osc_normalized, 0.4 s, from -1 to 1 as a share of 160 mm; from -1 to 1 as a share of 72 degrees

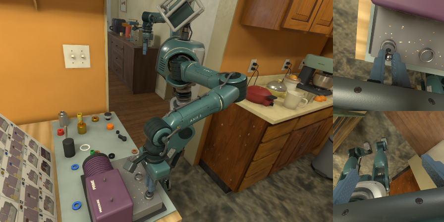R 252 -244 346, 0 0 -100, 0 -100 0, 110. L 138 665 114, 0 0 -100, 50 -87 0, 13. Base. Camera 157 1067 604, -8 -88 -47, -99 1 13

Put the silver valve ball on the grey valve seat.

[0.000, 0.000, 0.000, 0.000, 0.000, 0.000, -1.00, -0.004, 0.001, -0.098, 0.000, 0.000, 0.000, 0.82, 0.000, 0.000, 0.000]
